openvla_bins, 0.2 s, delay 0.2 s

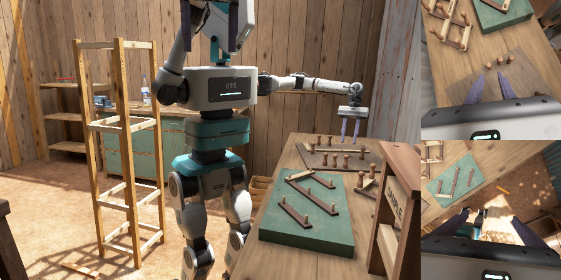R 1 -253 794, 1 96 27, -87 14 -48, 128. L 658 5 1390, -22 97 -12, -86 -13 49, 40. Base. Camera 515, -1 -96 -27

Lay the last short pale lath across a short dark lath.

128 128 128 128 128 128 255 124 115 170 122 114 127 79 128 128 128
